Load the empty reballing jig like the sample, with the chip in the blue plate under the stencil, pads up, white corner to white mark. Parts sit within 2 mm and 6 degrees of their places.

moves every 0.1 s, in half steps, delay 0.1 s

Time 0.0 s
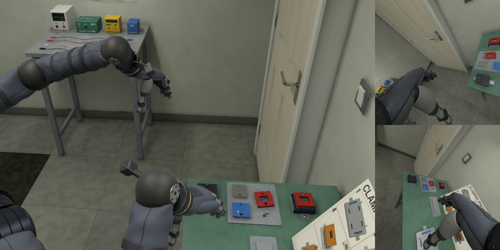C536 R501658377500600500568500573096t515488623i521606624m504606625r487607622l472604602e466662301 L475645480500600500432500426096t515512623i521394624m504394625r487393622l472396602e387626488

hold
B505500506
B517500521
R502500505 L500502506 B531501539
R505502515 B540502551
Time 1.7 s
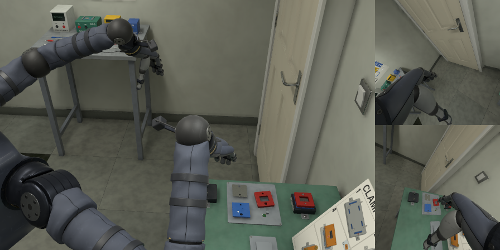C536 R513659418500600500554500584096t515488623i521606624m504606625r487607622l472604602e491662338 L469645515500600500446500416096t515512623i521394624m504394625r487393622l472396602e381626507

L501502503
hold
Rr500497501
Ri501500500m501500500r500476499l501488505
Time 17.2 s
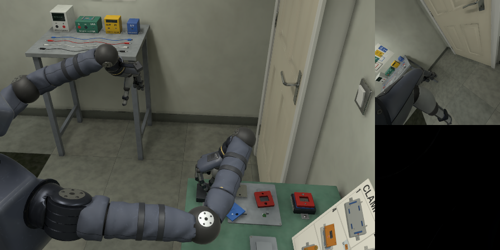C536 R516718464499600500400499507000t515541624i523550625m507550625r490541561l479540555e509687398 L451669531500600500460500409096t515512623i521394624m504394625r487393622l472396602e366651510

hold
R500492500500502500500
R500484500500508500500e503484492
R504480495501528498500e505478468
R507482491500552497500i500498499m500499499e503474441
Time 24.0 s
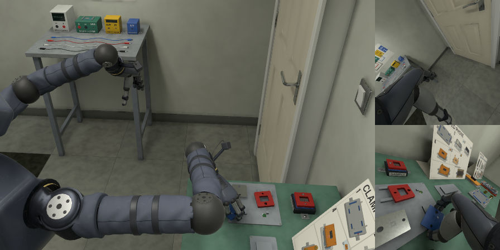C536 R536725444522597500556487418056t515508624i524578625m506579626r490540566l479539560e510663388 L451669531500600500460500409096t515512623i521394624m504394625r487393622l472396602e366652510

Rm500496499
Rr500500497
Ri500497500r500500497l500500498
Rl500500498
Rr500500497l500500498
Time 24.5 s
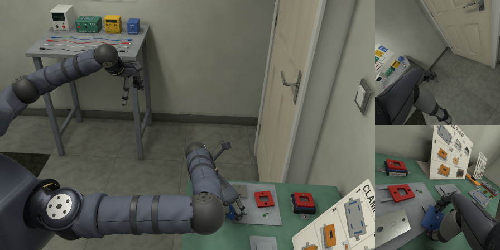C536 R536725444522597500556487418055t516508625i523578626m506578625r490540561l479539556e510663388 L451669531500600500460500409096t515512623i521394624m504394625r487393622l472396602e366652510

R501504498499500502500l500501498
R501502498499500504500
R504500498499500507500r500501499l500501498
R504496498501500508500
R504494501503500512500
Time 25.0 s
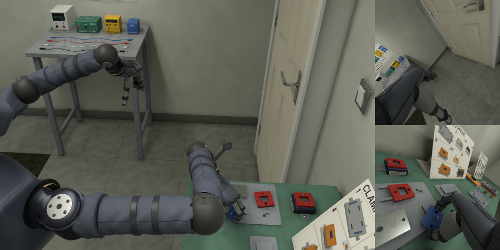C536 R536725444519598500557489418054t515509625i524578626m506578625r491540559l479540553e510663387 L451669531500600500460500409096t515512623i521394624m504394625r487393622l472396602e366652510

R507494501503500512500t500509500r499501499l500501499
R513496500503500512500t500508499i500496499m500495499
R517498501503500512500t500506499i500495499m500495499r499501499
R520498501501502511500r500501499
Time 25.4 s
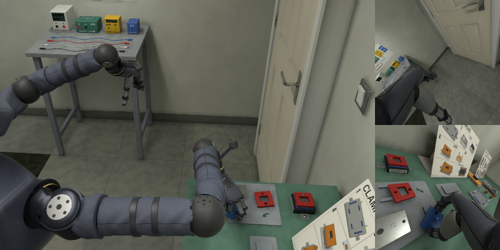C536 R537724444511599502557496418046t515515625i523576625m506576625r490541558l478541552e509663386 L451669531500600500460500409096t515512623i521394624m504394625r487393622l472396602e366652510

R518500499501502511500t501507500i500497500m500495500
R516502500501500508500m500496500
R513504500501500508500
R508504499 L500500500
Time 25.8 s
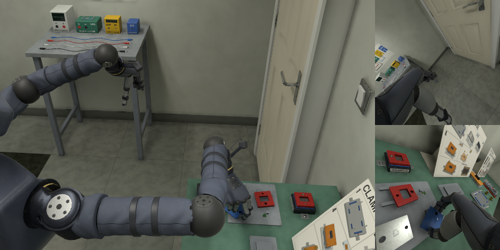C536 R541724444502600503557502418046t514513625i524573625m506573625r490542557l478542552e509663386 L451669531500600500460500409096t515512623i521394624m504394625r487393622l472396602e366652510

Rt502509499i500497500m500495499
R503506500
hold
hold
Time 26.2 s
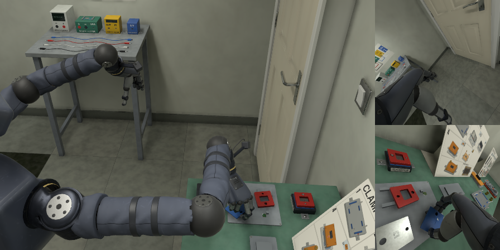C536 R541724444500600503557503418045t513512624i524572625m506573625r490542557l478541552e509663386 L450669531500600500460500409096t515512623i521394624m504394625r487393622l472396602e366652510

R501504498t502507500m500497500
R502502497t501502500i500499500m500499500
R504500495t500499500i500501500m500501500
R504498495t500498500i500503500m500503500
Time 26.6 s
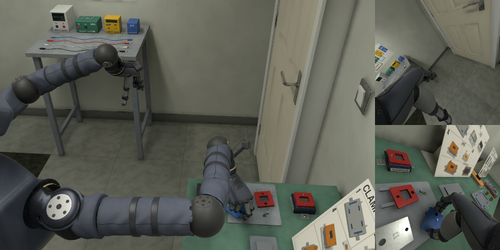C536 R542724444500600503557503418046t513511624i524572625m506572625r490542557l478541552e509663386 L451669531500600500460500409096t515512623i521394624m504394625r487393622l472396602e366652510

R504496495t500497500i500505500m500504500
R502494497t500495500i500505500m500505500
R502492497t501492500i500512500m500512500r500499504l500500502
R501492498t501494500l500500503
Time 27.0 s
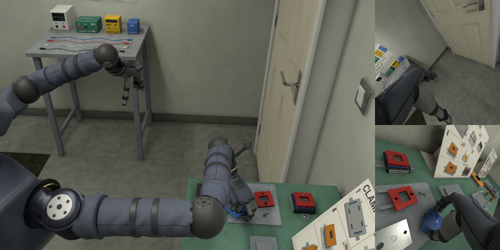C536 R543723443500600503557503418058t513507624i524579625m507579625r490542558l478541552e509664385 L451669531500600500460500409096t515512623i521394624m504394625r487393622l472396602e366652510

R500492500t502497500i500508500l500499504
R498492503t501502500r500500502
R495490506r500500502l501497504
R494492508r500500502l501498503
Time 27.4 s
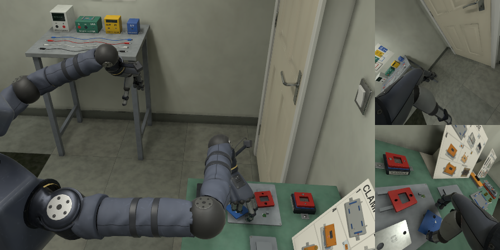C536 R542721443500600503557503418067t515505624i524587625m507587625r490541562l478540556e509663385 L451669531500600500460500409096t515512623i521394624m504394625r487393622l472396602e366652510

R494494508r500500502l501499503e499490507
R495496506r500500502
R495496506r500500502
hold
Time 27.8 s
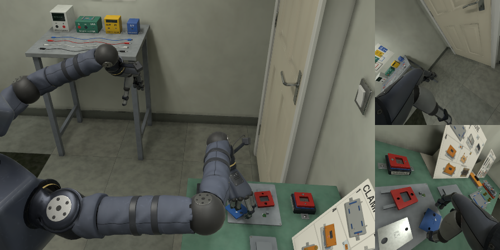C536 R541720445500600503557502418066t515506624i524587625m507587625r490541564l479539559e509662386 L451669531500600500460500409096t515512623i521394624m504394625r487393622l472396602e366652510

Rr500499501
Rr500499501
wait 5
R496502502497500500500t500501500
R495508503496498499500
R495514503496498499500
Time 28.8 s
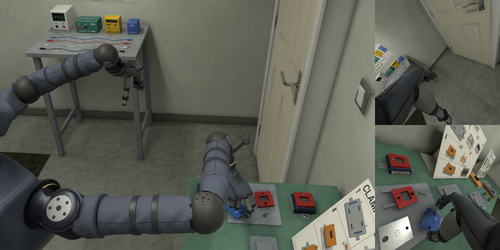C536 R541720445500600502557502418066t515506624i524587625m507587625r490540566l479539559e509662388 L451669531500600500460500409096t515512623i521394624m504394625r487393622l472396602e366652510

R496516502496498499500
R496516502497498500500
R497514500
R498510499
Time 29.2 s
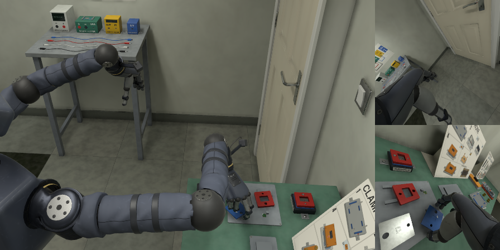C536 R540724445500600499558499419066t515506624i524587625m507587625r490540566l479539559e510662389 L451669531500600500460500409096t515512623i521394624m504394625r487393622l472396602e366652510

R500506500
hold
hold
Rt500504500i500496500m500496500
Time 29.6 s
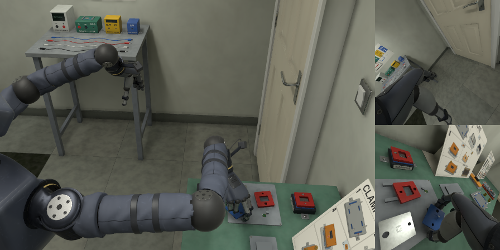C536 R540725445500600499558499419066t515506624i524587625m507587625r490540566l479539559e510662389 L451669531500600500460500409096t515512623i521394624m504394625r487393622l472396602e366652510

Ri500495500m500495500
Rt500504500m500495500
Rt500504500i500495500m500495500
Rt500504500i500495500m500495500
Rt500499500i500495500m499500500
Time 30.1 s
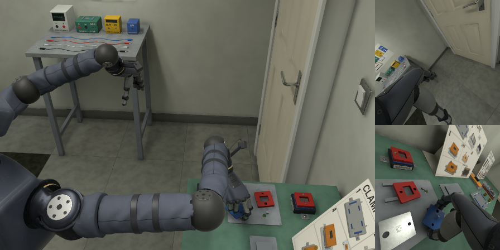C536 R540725445500600500558499419056t515510625i524581625m507581625r490540566l479539559e510662389 L451669531500600500460500409096t515512623i521394624m504394625r487393622l472396602e366652510

Rt500503500i500499500m500499500
Rt501508500i500498500m500498500r500501498l500501498
Rt501510499m500497499r500500497l501500497
Rm500496499
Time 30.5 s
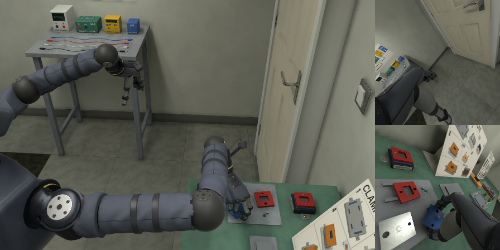C536 R540725445500600500558499419055t515511625i524581626m506581626r490541565l479539558e510662389 L451669531500600500460500409096t515512623i521394624m504394625r487393622l472396602e366652510

Ri499496499r500500497l500500498
Rt500507500r500500497l500500498
Rl500500498
Ri500496500r500500497l500501498
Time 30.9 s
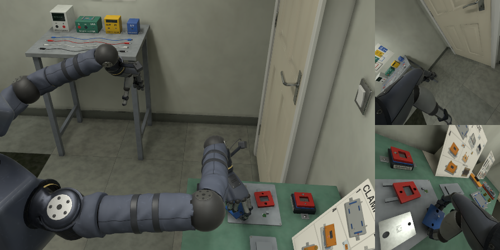C536 R540725445500600500558499419054t515511624i524580625m506580625r490540561l479539555e510662389 L451669531500600500460500409096t515512623i521394624m504394625r487393622l472396602e366652510

R500494500
R500486500
R500472500r500501499l500501498
R497462500500496500500
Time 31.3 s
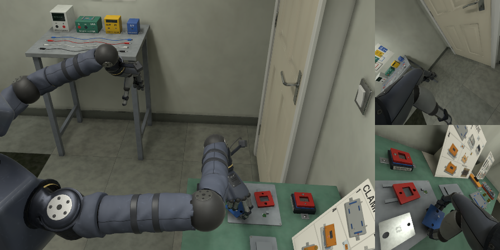C536 R540722445500600500558499419054t515511625i524580625m506580625r490540559l478541553e510662389 L451669531500600500460500409096t515512623i521394624m504394625r487393622l472396602e366652510

R491458505500478500500
R486460512500456500500r499501499
R479472517500438500500
R474488520500426500500e495510455
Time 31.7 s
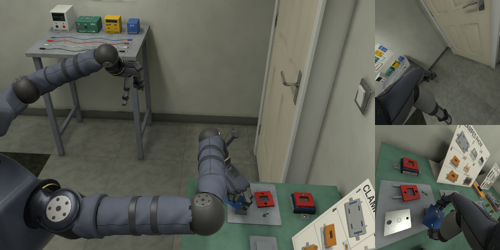C536 R538715447500600500574499433054t515511625i524580625m506580625r490542558l478541552e509661386 L451669531500600500460500409096t515512623i521394624m504394625r487393622l472396602e366652510

R474498520500422500500e493516451
R474500520502422501500e491524447
R474502520502422501500
R474500520502422501500
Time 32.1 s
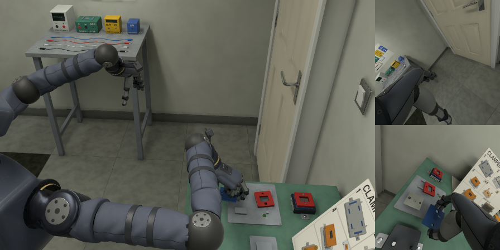C536 R532714452500600500600500491054t515511625i524580625m506580625r490542558l478541552e507667373 L451669531500600500460500409096t515512623i521394624m504394625r487393622l472396602e366652510

R474500520500422500500
R474500520500422500500
R473500522502422501500
R474500520502420501500
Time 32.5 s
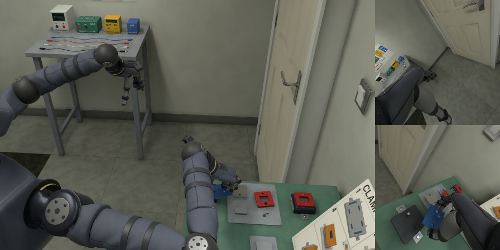C536 R526714457500600500588500547054t515511625i524580625m506580625r490542558l478541552e504673364 L451669531500600500460500409096t515512623i521394624m504394625r487393622l472396602e366652510

R474500520503420500500
R474500520502422501500
R474500520502422501500
R475502521502422501500
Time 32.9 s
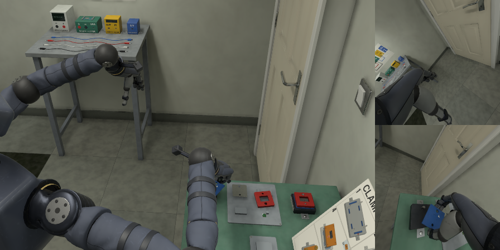C536 R521714461500600500554500584054t515511625i524580625m506580625r490542558l478541552e503676360 L451669531500600500460500409096t515512623i521394624m504394625r487393622l472396602e366652510

R478510518503430502500
R480518515502442501500
R488518508502464501500
R495514503
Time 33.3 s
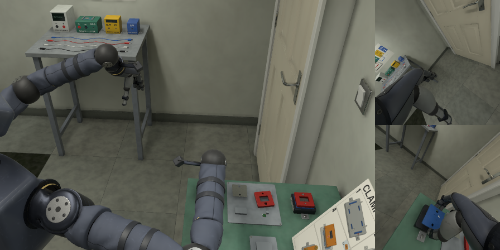C536 R517717464499600501508499600054t515511625i524580625m506580625r490542558l478541552e503674362 L451669531500600500460500409096t515512623i521394624m504394625r487393622l472396602e366652510

hold
R500502500
hold
hold
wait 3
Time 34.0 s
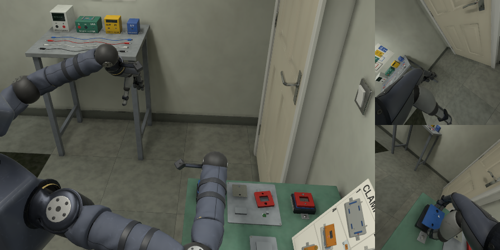C536 R517718464499600501507499600054t515511625i524580625m506580625r490542558l478541552e503674362 L451669531500600500460500409096t515512623i521394624m504394625r487393622l472396602e366652510

hold
R502500501498500499500
R503502500
R503506500497500498500
R503508500
R500510500
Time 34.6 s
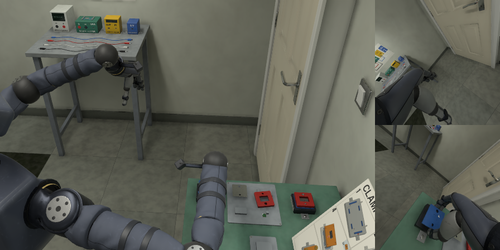C536 R517719464500600499507501600054t515511625i524580625m506580625r490542558l478541552e504674362 L451669531500600500460500409096t515512623i521394624m504394625r487393622l472396602e366652510

R500510500
R498510499
hold
R500504500
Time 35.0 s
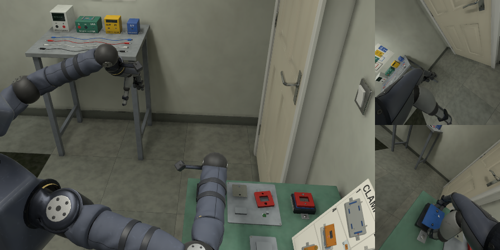C536 R517721465500600499507501600054t515511625i524581625m506580625r490542558l478541552e504674362 L451669531500600500460500409096t515512623i521394624m504394625r487393622l472396602e366652510

hold
hold
hold
Rt500504500i500498500m500498500
Rt500501500i500500501m500500501
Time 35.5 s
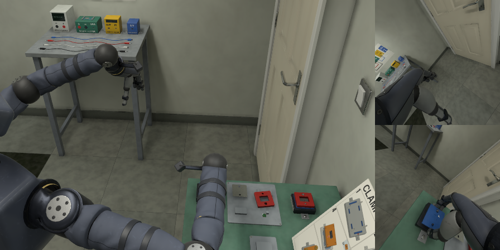C536 R517721465500600500507500600055t515511625i524581625m506580625r490542558l478541552e504674362 L451669531500600500460500409096t515512623i521394624m504394625r487393622l472396602e366652510

Rt500498500i500502500m500502500
Rt500497500i500503500m500503500
Rt500496500i500503500m500504500
Rt500497500
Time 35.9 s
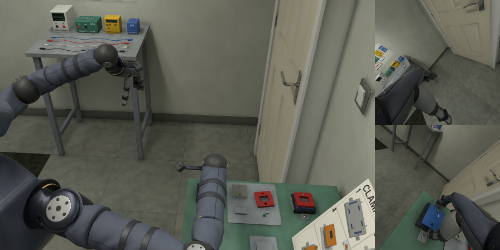C536 R517721465500600500507500600059t515509625i524583626m506582625r490542558l478541552e504674362 L451669531500600500460500409096t515512623i521394624m504394625r487393622l472396602e366652510

Rt500499500i500501500m500503500
Ri500501500m500502500r500500502l500500502
Rm500501500
hold
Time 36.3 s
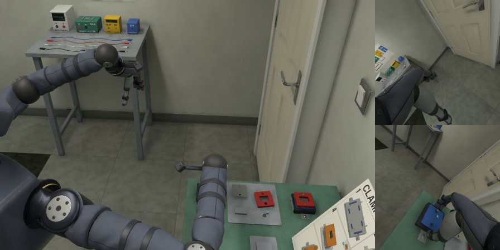C536 R517721465500600499507501600063t515507625i524585626m506586625r490542559l478541554e504674362 L451669531500600500460500409096t515512623i521394624m504394625r487393622l472396602e366652510

Rr500499503l500500502
Rr500499504
Rt500501500r500499505l501498503
R498492499t500491500i500510499m500510500r500499503l501498503
R498480499t500490500i500512499m500511500r500500502l501499503
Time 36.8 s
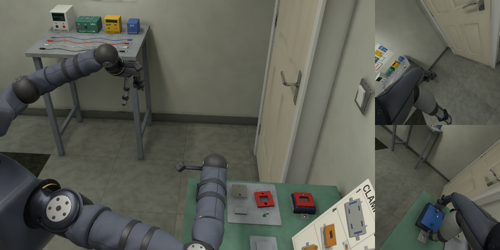C536 R517721465500600499507501600063t515507625i524585626m506586625r490541563l478541556e504674362 L451669531500600500460500409096t515512623i521394624m504394625r487393622l472396602e366652510

R500472500r500500501
R500470500r500500501l500500502
R500478500
R500490500
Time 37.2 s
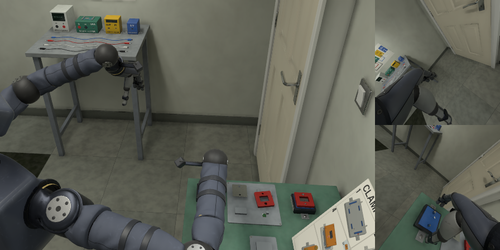C536 R517716464500600499507501600085t515497625i524597625m507596625r490540566l478539559e504674363 L451669531500600500460500409096t515512623i521394624m504394625r487393622l472396602e366652510

R500496500
hold
Rl501500500
Rt500499500i499500501m500499500
Rt500497500i497503501m499488499
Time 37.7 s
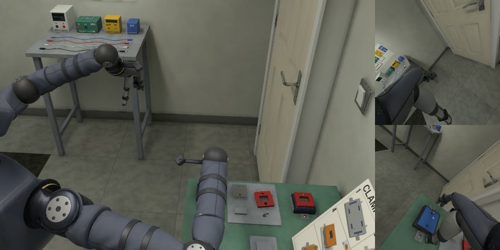C536 R517715464500600499507501600085t515497625i524597625m507596625r490540566l479539560e504674363 L451669531500600500460500409096t515512623i521394624m504394625r487393622l472396602e366652510

Rt500494500i494505500m498460483
Rt500493499i493507499m499453464
Rt500494499i494505498m501463453
hold
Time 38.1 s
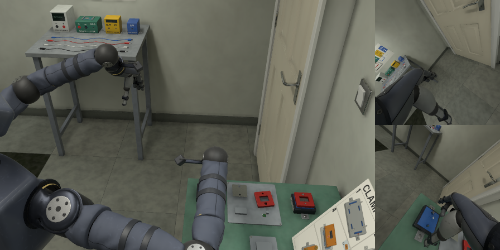C536 R517715464500600499507501600072t515489623i517604624m505547591r490540566l479539560e504674363 L451669531500600500460500409096t515512623i521394624m504394625r487393622l472396602e366652510

Rm501496484
hold
hold
R508500493499500502500t500512501i500492501m500500499
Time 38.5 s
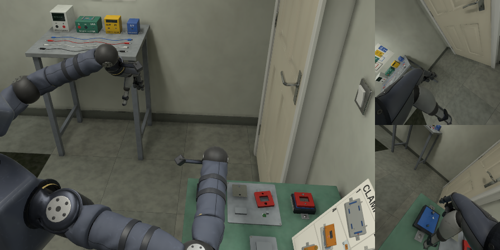C536 R517715464500600499507501600071t515488623i515606624m506543575r490540566l479539560e504674363 L451669531500600500460500409096t515512623i521394624m504394625r487393622l472396602e366652510

R521500486499498502500t500516500i500489502
R540502475496496502500t500515498i500488501
R557502463495494503500t500509494i500487493
R573504453492492504500t500505494i500491494
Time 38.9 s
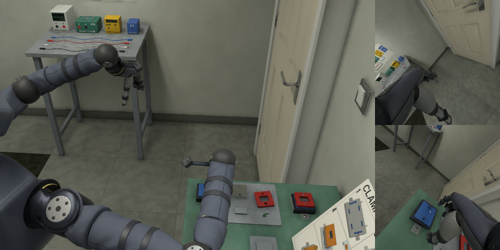C536 R525715459498600497504503600046t515506622i515590625m506543574r490540566l479539560e503674362 L451669531500600500460500409096t515512623i521394624m504394625r487393622l472396602e366652510

R582504448492490504500t500509498i500493501m500500499r500500499l500500499
R583502446492490504500t500501498i500502501m500501500r500500501l500499500
R583502446493490502500i500500497m500500501r500500501l500500501
R583502446492490504500t498497498m500500501r500500501l500500501
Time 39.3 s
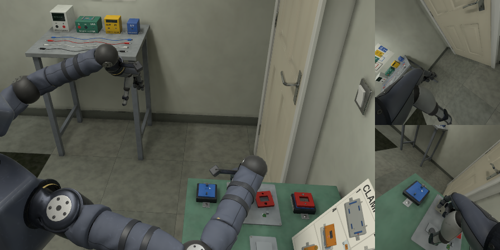C536 R540716449496600492498508600039t515511618i515585623m506544574r490540566l479539559e504673362 L451669531500600500460500409096t515512623i521394624m504394625r487393622l472396602e366652510

R583502446492490504500t500499499
R577502451493490502500
R566502458493492502500
R546502470494494501500
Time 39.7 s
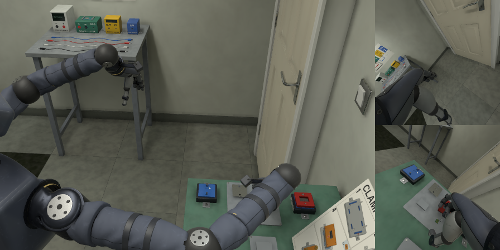C536 R557717438494599487490513599041t515509617i515586618m506544575r490540567l478539560e506670369 L451669531500600500460500409096t515512623i521394624m504394625r487393622l472396602e366652510

R529500482
R512500492e501490511
hold
R500498500500500500500
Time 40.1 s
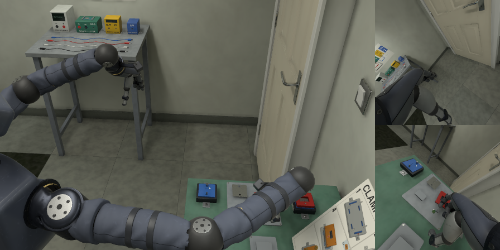C536 R563717435494599485488514598041t515509617i515586618m506544575r490540567l478539560e508668374 L451669531500600500460500409096t515512623i521394624m504394625r487393622l472396602e366652510

hold
hold
hold
hold
R500504500500496500500
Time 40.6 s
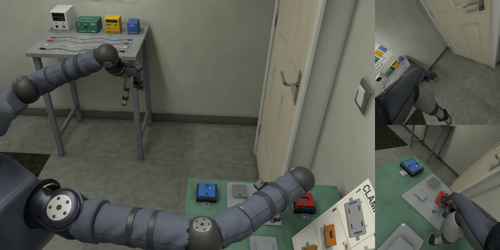C536 R563717435494599485488515598041t515509617i515586618m506544575r490540567l478539560e508667374 L451669531500600500460500409096t515512623i521394624m504394625r487393622l472396602e366652510

R502508501500490500500
R503516502499482502500
R505524504497476500500
R505526504498478499500
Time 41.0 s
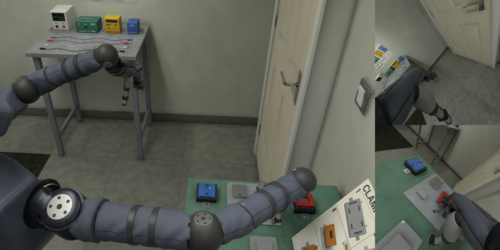C536 R563719435494598484479515597041t515509617i515586618m506544575r490540567l478539560e508667377 L451669531500600500460500409096t515512623i521394624m504394625r487393622l472396602e366652510

R503524502500482500500
R502520501500490500500
R501516498500496500500
R500512497
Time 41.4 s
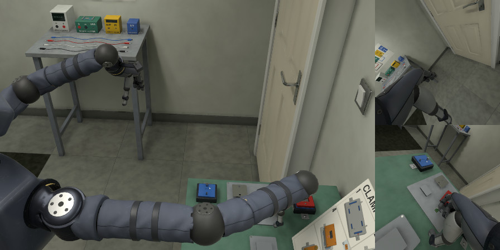C536 R564724435497598483468515594041t515509617i515586618m506544575r490540567l478539560e509667383 L451669531500600500460500409096t515512623i521394624m504394625r487393622l472396602e366652510

R500510497
R499506494
R502502488
R502502484
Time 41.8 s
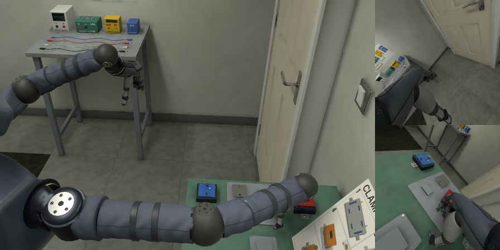C536 R564726435497598483468515594041t515509617i515586618m506544575r490540567l478539560e509668383 L451669531500600500460500409096t515512623i521394624m504394625r487393622l472396602e366652510

R502502484i500499500
R501498486
R500494490t500502497i500495494
R498486499502502501500t501511490i501488490
